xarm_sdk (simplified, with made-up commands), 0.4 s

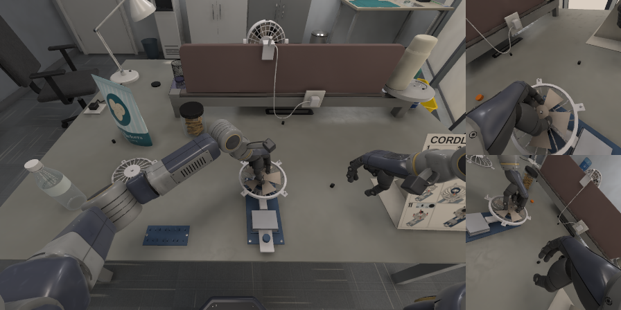R 410 -344 173, 0 0 -100, 91 42 0, 34, tips 15 22 125, 24 71 125, 6 71 125, -10 40 66, -21 39 60. L 499 -106 82, -34 -25 -91, -83 53 17, 11, tips 15 -28 123, 15 -66 125, 7 -44 66, -10 -42 59, -22 -41 54. Base. Head 0 48. Camera 112 -2 622, 67 0 -74, 0 -100 0
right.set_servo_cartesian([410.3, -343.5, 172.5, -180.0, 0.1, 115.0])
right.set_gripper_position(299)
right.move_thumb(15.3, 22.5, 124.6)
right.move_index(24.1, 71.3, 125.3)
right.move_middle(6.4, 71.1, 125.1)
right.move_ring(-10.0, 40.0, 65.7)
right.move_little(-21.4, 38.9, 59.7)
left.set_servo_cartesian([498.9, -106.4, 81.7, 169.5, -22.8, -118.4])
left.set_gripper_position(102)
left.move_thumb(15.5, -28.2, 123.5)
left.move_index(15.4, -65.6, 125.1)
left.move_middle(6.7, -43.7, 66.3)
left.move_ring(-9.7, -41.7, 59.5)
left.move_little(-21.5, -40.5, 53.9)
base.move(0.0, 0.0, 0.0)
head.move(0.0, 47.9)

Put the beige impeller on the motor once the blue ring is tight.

right.set_servo_cartesian([410.2, -343.5, 172.5, -180.0, 0.1, 115.0])
right.set_gripper_position(297)
right.move_thumb(15.1, 23.0, 124.2)
right.move_middle(6.3, 70.8, 125.2)
right.move_ring(-10.4, 40.2, 65.5)
right.move_little(-20.9, 39.0, 59.4)
left.set_servo_cartesian([499.2, -106.2, 80.1, 169.5, -22.8, -118.4])
left.set_gripper_position(0)
left.move_thumb(15.8, -34.2, 122.5)
left.move_index(16.2, -60.1, 124.0)
left.move_middle(6.7, -44.7, 65.2)
left.move_ring(-10.2, -42.2, 57.8)
left.move_little(-20.9, -40.6, 53.2)
head.move(-0.2, 47.9)
